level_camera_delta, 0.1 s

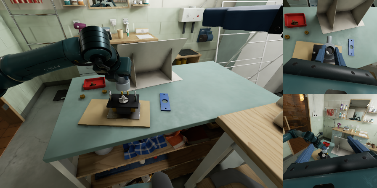R 137 -2 229, -68 7 73, 67 -32 67, 110. L -78 235 406, 11 75 65, 99 -2 -14, 29. Base. Camera 436, 0 62 78, 100 0 0

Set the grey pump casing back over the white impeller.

R500500501500500500500 L496529497499499500472 B500500500
